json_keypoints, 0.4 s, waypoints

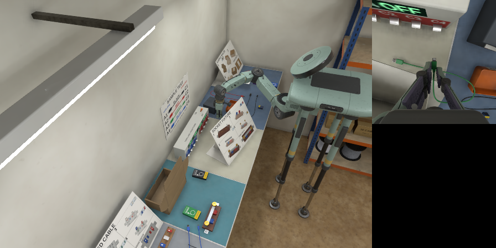R 678 78 98, 0 0 -100, 14 -99 0, 10. Base. Camera 197 1523 1517, 34 -63 -70, -91 -41 -8
{"arm": {"points": [678.0, 78.4, 217.5, 675.4, 93.2, 97.5, 679.7, 63.1, 97.6]}, "base": [0.0, 0.0, 0.000]}

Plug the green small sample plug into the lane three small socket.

{"arm": {"points": [689.1, 124.9, 200.0, 687.7, 135.4, 80.0, 690.5, 115.3, 79.9]}}
